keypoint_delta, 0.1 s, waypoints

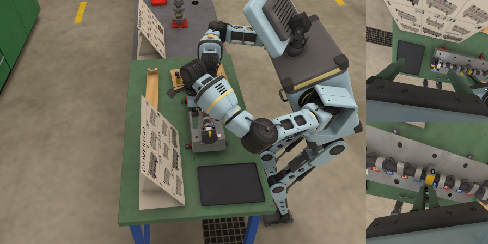R 84 1056 1174, 0 100 -1, -54 0 84, 9. L 9 890 888, 0 100 0, -7 0 100, 110. Base. Camera 1229, -3 72 69, 100 4 0

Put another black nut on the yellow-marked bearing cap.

R500502502484500504516500496 L501500500499500501499499501 B500500500
